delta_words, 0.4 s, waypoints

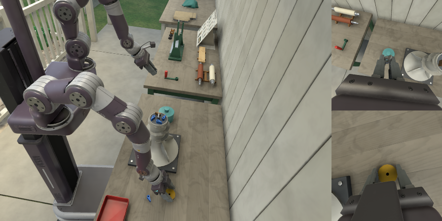R 97 963 481, 56 82 -11, -19 0 -98, 53. L -18 627 1005, 61 79 10, -2 14 -99, 17. Base. Camera 988, 5 67 74, 100 -8 0

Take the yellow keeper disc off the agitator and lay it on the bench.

R down 11 close 10 L right 0 close 17
